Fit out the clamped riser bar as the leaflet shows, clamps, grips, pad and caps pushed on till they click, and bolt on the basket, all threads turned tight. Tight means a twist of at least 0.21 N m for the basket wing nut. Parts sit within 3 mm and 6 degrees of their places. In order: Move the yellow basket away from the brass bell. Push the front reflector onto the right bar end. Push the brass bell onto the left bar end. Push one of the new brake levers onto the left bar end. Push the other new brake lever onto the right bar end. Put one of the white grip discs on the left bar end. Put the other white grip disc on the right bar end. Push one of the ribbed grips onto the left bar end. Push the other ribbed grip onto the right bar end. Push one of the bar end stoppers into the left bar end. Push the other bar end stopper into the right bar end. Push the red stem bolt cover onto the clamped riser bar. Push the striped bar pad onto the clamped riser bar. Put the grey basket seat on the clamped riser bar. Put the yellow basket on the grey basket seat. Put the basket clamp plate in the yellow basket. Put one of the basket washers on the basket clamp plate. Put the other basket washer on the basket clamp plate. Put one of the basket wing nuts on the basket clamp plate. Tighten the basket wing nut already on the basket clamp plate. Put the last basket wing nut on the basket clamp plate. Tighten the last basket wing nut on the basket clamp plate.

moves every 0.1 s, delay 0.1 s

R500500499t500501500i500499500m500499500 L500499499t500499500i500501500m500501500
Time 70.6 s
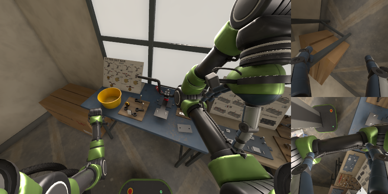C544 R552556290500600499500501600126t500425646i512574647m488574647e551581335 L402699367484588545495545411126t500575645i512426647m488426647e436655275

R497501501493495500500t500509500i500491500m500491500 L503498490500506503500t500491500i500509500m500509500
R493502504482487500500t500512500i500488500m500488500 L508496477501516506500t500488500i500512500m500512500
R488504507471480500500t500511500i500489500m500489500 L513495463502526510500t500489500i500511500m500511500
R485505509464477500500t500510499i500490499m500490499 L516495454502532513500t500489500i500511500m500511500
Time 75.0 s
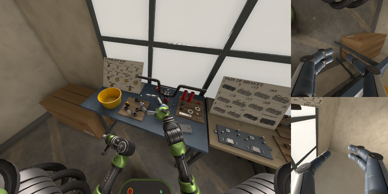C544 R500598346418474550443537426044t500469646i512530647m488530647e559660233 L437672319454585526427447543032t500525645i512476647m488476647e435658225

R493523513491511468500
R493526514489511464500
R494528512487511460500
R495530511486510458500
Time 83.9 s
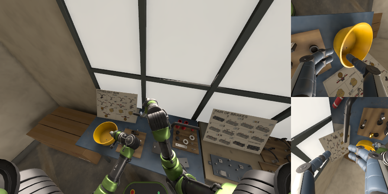C544 R498624353467578553482550415044t500469646i512530647m488530647e542657264 L442687332454585527427447542032t500525645i512476647m488476647e441660234

hold
L493512504500502499500
L487524509500503499500
L482531511
L484530510500502500500
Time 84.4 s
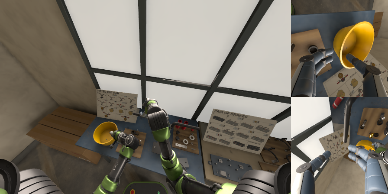C544 R498624353467578553482550415044t500469646i512530647m488530647e542657264 L441689333455585527427447544032t500525645i512476647m488476647e440660234

L489520506
L494511503
hold
hold
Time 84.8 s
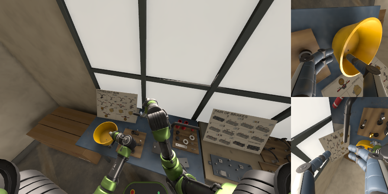C544 R498624353467578553482550415044t500469646i512530647m488530647e542657264 L437697336455585528428447545032t500525645i512476647m488476647e441660233

hold
Lt500496500i500505500m500505500
Lt500495500
Li500506500m500506500
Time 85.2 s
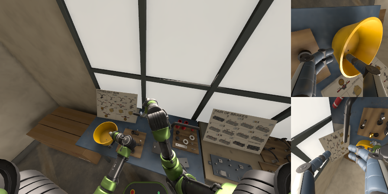C544 R498624353467578553482550415044t500469646i512530647m488530647e542657264 L437697336455585528428447545028t500524645i512478647m488478647e441660233

Lt500495500i500506500m500506500
Lt500495500i500505500m500505500
Lt500495500i500506500m500506500
Lt500495500i500506500m500506500
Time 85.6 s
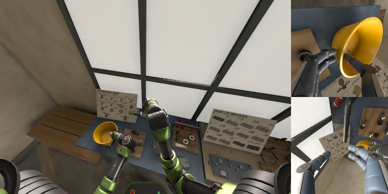C544 R498624353467578553482550415044t500469646i512530647m488530647e542657264 L437697336455585528428447545016t500518645i512485647m488485647e441660233

Lt500495500i500506500m500506500
Lt500495500i500506500m500506500
Lt500495500i500501499m500506499
Lt500495500m500505499
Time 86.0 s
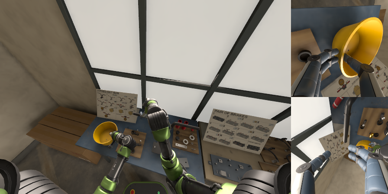C544 R498624353467578553482550415044t500469646i512530647m488530647e542657264 L437697336455585528428447545004t500512645i512490647m488491647e441660233

Lt500494497i500507497m500505497
Lt500482490i500517493m500515493
Lt500471480i500526487m500524486
Lt500469478i500527485m500526484
Lm500525485
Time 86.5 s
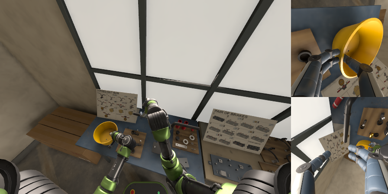C544 R498624353467578553482550415044t500469646i512530647m488530647e542657264 L437698336455585528428447545000t500509644i512493646m488494646e441660233

Lt500470480
Lt500471481
hold
Lt500475485i500523489m500521489
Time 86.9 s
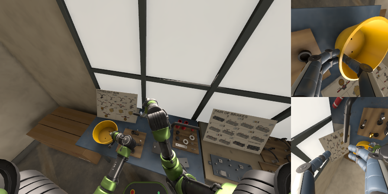C544 R498624353467578553482550415044t500469646i512530647m488530647e542657264 L437698336456585528428448545000t500508644i512493646m488494645e441660233

Lt500480488i500519491m500518491
hold
hold
hold
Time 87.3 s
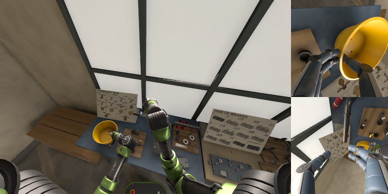C544 R498624353467578553482550415044t500469646i512530647m488530647e542657264 L437698336456585528428448545000t500509644i512493646m488494646e441660233

hold
hold
L500488499
L499478499
L492473497499499498500
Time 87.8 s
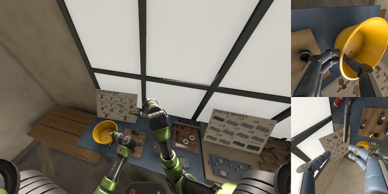C544 R498624353467578553482550415044t500469646i512530647m488530647e542657264 L437696336456585528428448545000t500509644i512493646m488494646e441660233

L483476495498498496500
L469484493498498495500t500476486i500522488m500520490
L458492492498498497500t500473483i500524486m500522488
L455500491t500470480i500527484m500524486
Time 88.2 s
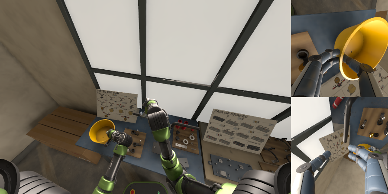C544 R498624353467578553482550415044t500469646i512530647m488530647e542657264 L431690335459588525425452545000t500509644i512493646m488495646e442660232

L460504491
L473505493i500526485
hold
hold
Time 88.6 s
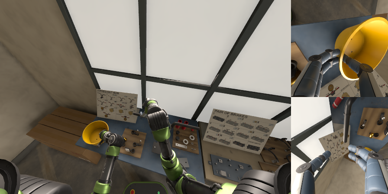C544 R498624353467578553482550415044t500469646i512530647m488530647e542657264 L419691333460588524424453545000t500509644i512493646m488495645e443659227

hold
hold
L500499499
L500500499500500500500
L500507498499500497500
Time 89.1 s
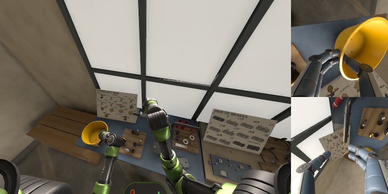C544 R498624353467578553482550415044t500469646i512530647m488530647e542657264 L419691333459588524424453545000t500509644i512493646m488495645e443659226

L500514498497501494500
L500518498497501494500
L500517498497501496500
L501511498
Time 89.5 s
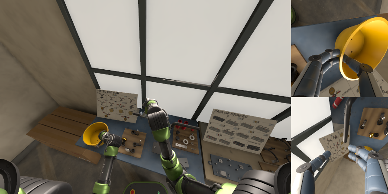C544 R498624353467578553482550415044t500469646i512530647m488530647e542657264 L418696332464591522422458546000t500509644i512493646m488495645e444659226

hold
hold
Lt500471481i500527484
hold
hold
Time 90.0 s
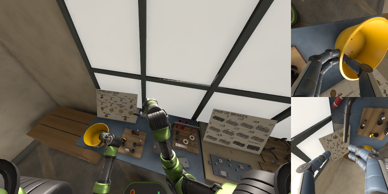C544 R498624353467578553482550415044t500469646i512530647m488530647e542657264 L419698332465591521422459547000t500509644i512494646m488495645e444659226

L500500499500500500500t500484492i500514493m500513494
Lt500499500i500501500m500501500
Lt500501500i500499500m500499500
Lt500502500i500497500m500497500
Lt500503500i500496500m500496500
Lt500508500i500490500m500489500
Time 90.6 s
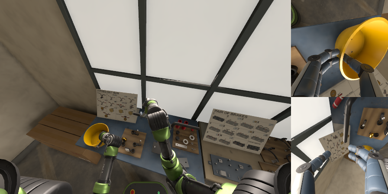C544 R498624353467578553482550415044t500469646i512530647m488530647e542657264 L419698332465591521422460547003t500512645i512491646m488493646e444659227

Lt500516500i500486500m500485500
Lt500511501i500488501m500487501
hold
hold
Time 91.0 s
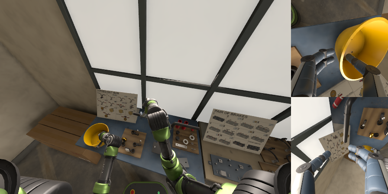C544 R498624353467578553482550415044t500469646i512530647m488530647e542657264 L419698332465591521422460547029t500525645i512479646m488479646e444659226

Lm500498500
Li500499500
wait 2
R496513494496499498500 L506484496t500506500i500494500m500494500
R491528488493497495500 L512470493
R485545481489495492500 L516457490501499498500
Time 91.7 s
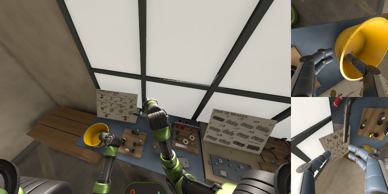C544 R498625353467578552482549415044t500469646i512530647m488530647e542657264 L419697332465591521422460547034t500526646i512475647m488475647e444659226

R481555475486494489500 L517454488502498495500i500497500
R480561472485493488500 L515457488503495489500
R479564470484492488500 L512463488505493483500
R479565469485492488500 L509468488506491479500
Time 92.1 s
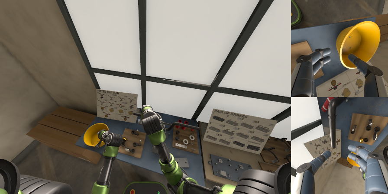C544 R493640347472587540491539408044t500469646i512530647m488530647e544659259 L424685329469592522419462545043t500531646i512470647m488471647e443659226

R479565469485492488500 L508469487506491478500
R479565468486491488500 L508469487507492477500
R480565467487491488500 L509470487506493478500
R480565466488490489500 L507478490505495484500
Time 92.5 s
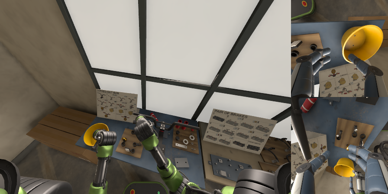C544 R487660337482595524503525403044t500469646i512530647m488530647e545660254 L427675326487596526409479535044t500531646i512470647m488470647e444659226

R481565466488490489500
R481564466489490490500 L502494497
R482563466490490491500
R483559467491490492500
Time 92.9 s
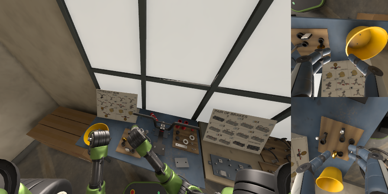C544 R481680327492599510515511402044t500469646i512530647m488530647e547660251 L429670324500596530405490531044t500531646i512470647m488470647e446659226

R486551470493491493500
R491534479
R495519487
hold
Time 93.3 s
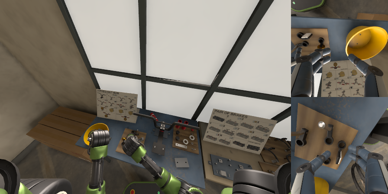C544 R476697318499600501525502403044t500469646i512530647m488530647e548660249 L429670324500596530405490531044t500531646i512470647m488470647e446659226

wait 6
L501500499
hold
hold
hold
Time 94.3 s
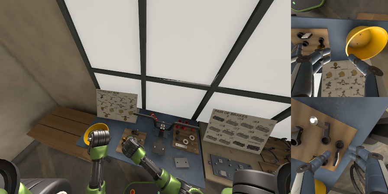C544 R476699317500600501526501403044t500469646i512530647m488530647e548660249 L429670324500596530405490531044t500531646i512470647m488470647e446659226

R501514500499500500500
R501528501499501500500
R502537501
R501535500
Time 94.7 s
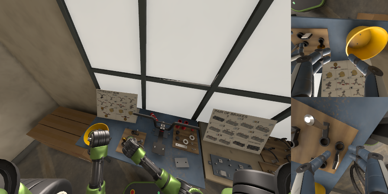C544 R476703317500600500526500403044t500469646i512530647m488530647e548660249 L429670324500596530405490531044t500531646i512470647m488470647e446659226

R501525499500500500500
R501514499
hold
hold
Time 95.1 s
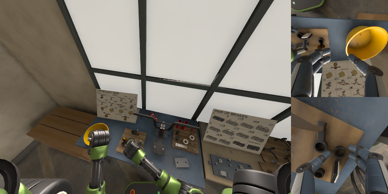C544 R476711317500600500526500403044t500469646i512530647m488530647e549660248 L429670324500596530405490531044t500531646i512470647m488470647e446659226

hold
hold
Rt500505500i500495500m500495500
hold
Rt500505500i500495500m500495500
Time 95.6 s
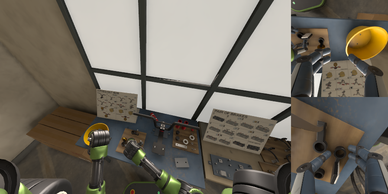C544 R476711317500600500526500403040t500471646i512528647m488528647e549660248 L429670324500596530405490531044t500531646i512470647m488470647e446659226

Rt500505500i500495500m500495500
Rt500505500i500495500m500495500
Rt500505500i500495500m500495500
Rt500505500i500495500m500495500
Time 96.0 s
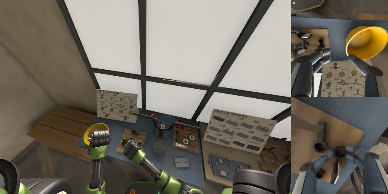C544 R476711317500600500526500403028t500477646i512522647m488522647e549660248 L429670324500596530405490531044t500531646i512470647m488470647e446659226

Rt500501500i500495500m500499500
Rt500502500i500499500m500499500
Rt500508497i500496498m500494498
Rt500514495i500492497m500489497
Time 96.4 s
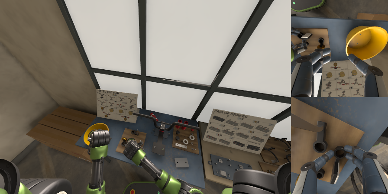C544 R476711317500600500526500403026t500478646i512520647m488522647e549660248 L429670324500596530405490531044t500531646i512470647m488470647e446659226

Rt500518493i500488496m500486496
Rt500516494i500488496
Ri500487496m500486495
hold
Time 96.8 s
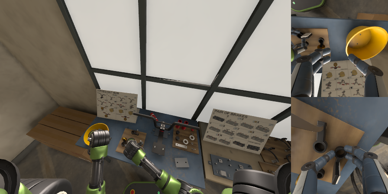C544 R476711317500600500526500403023t500481645i512519646m488521647e549660248 L429670324500596530405490531044t500531646i512470647m488470647e446659226

hold
R501485499499502502500
R502471499498506504500
R505461498494515511500
R509459497490524518500 L502501499
R513461496487531523500 L510511501496503500500
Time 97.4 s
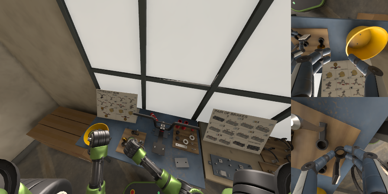C544 R476705317496600498521499402022t500481645i512519646m488521647e549660248 L429670324500596530405490531044t500531646i512470647m488470647e446659226

R515463496485535526500 L520523504492506500500
R517466497484537526500 L532537508488510500500
R518469498483537525500 L540546510485513501500
R520472499482537524500 L545552511484515501500
